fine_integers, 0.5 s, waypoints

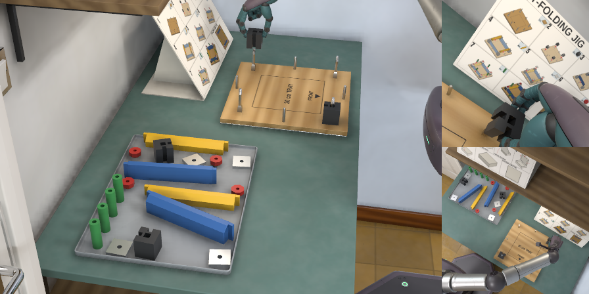R 612 -460 942, 0 1 -100, 100 0 0, 38, tips 14 20 124, 24 72 126, 6 73 125, -10 42 56, -22 41 51. Base. Camera 394 1309 1755, 15 -81 -57, -98 -18 0
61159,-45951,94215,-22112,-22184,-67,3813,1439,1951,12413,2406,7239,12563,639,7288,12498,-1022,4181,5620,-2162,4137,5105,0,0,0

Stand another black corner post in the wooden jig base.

61232,-46164,91149,-22396,-21759,-354,2352,1735,4746,11628,2174,5693,12211,623,5918,12079,-997,4164,5636,-2096,4086,5156,-17,-20,0
